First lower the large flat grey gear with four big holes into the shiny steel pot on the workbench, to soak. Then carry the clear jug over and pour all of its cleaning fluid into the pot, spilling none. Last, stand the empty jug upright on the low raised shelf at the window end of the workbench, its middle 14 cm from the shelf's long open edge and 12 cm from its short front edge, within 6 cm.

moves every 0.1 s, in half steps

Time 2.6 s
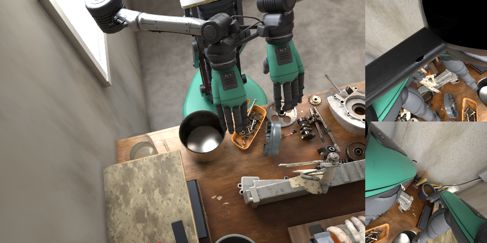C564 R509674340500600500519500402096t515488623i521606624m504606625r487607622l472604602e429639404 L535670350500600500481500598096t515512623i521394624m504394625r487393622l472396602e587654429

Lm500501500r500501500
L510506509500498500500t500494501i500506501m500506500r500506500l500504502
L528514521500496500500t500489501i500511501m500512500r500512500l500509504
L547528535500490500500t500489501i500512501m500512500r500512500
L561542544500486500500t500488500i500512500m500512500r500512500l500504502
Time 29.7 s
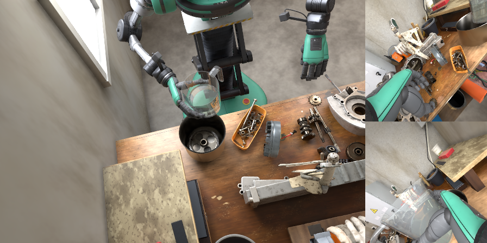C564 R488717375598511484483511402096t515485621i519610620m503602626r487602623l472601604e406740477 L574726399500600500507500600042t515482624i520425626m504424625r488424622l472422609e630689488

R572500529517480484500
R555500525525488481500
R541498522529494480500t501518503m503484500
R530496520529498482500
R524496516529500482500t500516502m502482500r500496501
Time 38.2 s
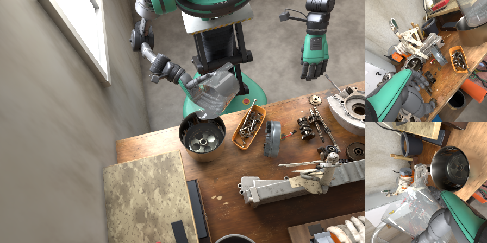C564 R496712375596477482506575434096t516486622i521614619m504605626r488604623l472601604e419748468 L574726399500600500508500600042t515482624i520425626m504424625r488424622l472422609e630689488

R452472444477514524500
R443468433477516524500e479486448
R438468426477516524500e481484447
R438468426477516524500e479480448
R436472427477518524500e479476454
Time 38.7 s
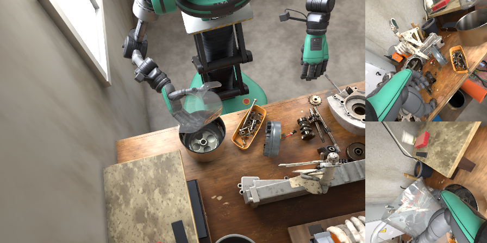C564 R481704356596494472480558421096t516486622i521614619m504605626r488604623l472601604e413743455 L574726399500600500507500600042t515482624i520425626m504424625r488424622l472422609e630689488

R436478427479518523500e482476460
R436482427480518525500e485476463
R438488426480518525500e487478467
R438494426477516524500e489482472
R438500426477516524500
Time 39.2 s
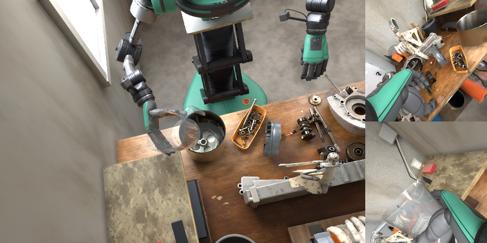C564 R463702336590508458458534416096t516486622i521614619m504605626r488604623l472601604e409737445 L574727399500600500507500600042t515482624i520425626m504424625r488424622l472422609e630689488

R438506426477518524500
R440508427479518523500
R440510427479518523500
R440512427480518525500
R444516430481518523500
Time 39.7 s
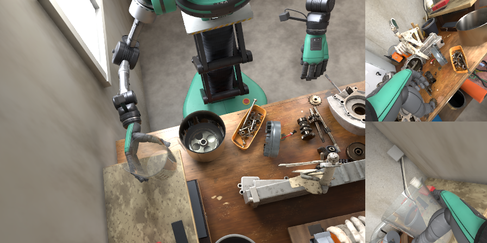C564 R447704315579518442440506420096t516486622i521614619m504605626r488604623l472601604e408733438 L574726399500600500507500600042t515482624i520425626m504424625r488424622l472422609e630689488

R448520435485518517500
R457528446491516510500
R465530456496514506500e527508481
R473528466498512501500
R481524473500510500500
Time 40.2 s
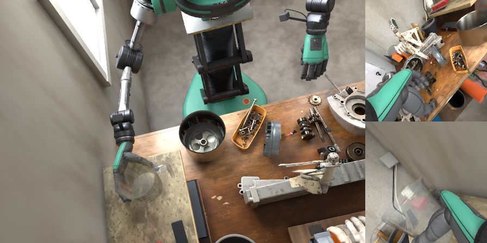C564 R436711302570519431430497428096t516486622i521614619m504605626r488604623l472601604e412732433 L574727399500600500507500600042t515482624i520425626m504424625r488424622l472422609e630689488

R490514485500508500500
hold
hold
hold
hold
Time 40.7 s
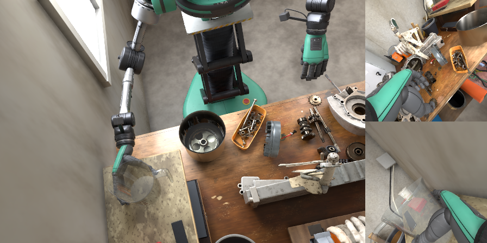C564 R435713301568519429429497430096t516486622i521614619m504605626r488604623l472601604e414733432 L574726399500600500507500600042t515482624i520425626m504424625r488424622l472422609e630689488

R500498500
R500500500
R500506500i501483506r500494501
R500510500
R501510502
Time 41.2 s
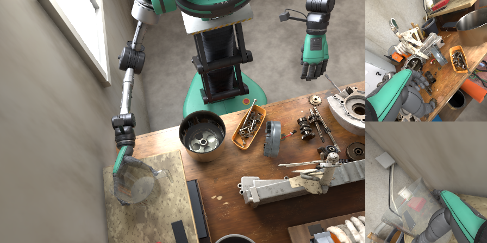C564 R435714300568520430429497430096t516486622i521614619m504605626r488604622l472601604e414733432 L574726399500600500507500600042t515482624i520425626m504424625r488424622l472422609e630689488

R501510502
R498510501i500482506r500493502l500501500
R498512501
R500514500
R500498500
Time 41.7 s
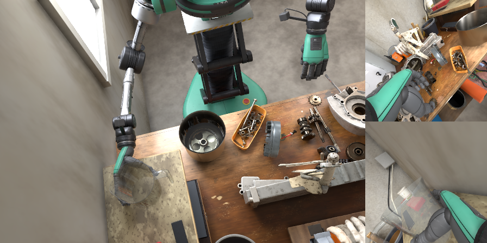C564 R435716301568519429429496430096t518486622i522614619m505604626r488604623l472601604e414734432 L574726399500600500508500600042t515482624i520425626m504424625r488424622l472422609e630689488

R502496499
hold
hold
hold
hold
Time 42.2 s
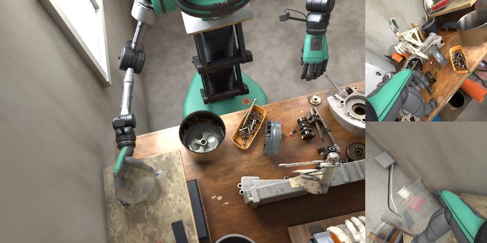C564 R435715301568519430429497430096t517486622i521614619m504605626r488604623l472601604e414733432 L574726399500600500507500600042t515482624i520425626m504424625r488424622l472422609e630689488

Rt498509502i500490504m501487501r500496501
Rt499502500i500498501m500498500r500499500l500501500
Rt500499500i500501500m500501500r500501500
Rt500499500i500501499m500501499r500502499l500501499
Ri500501499m500502499r500503499l500502499
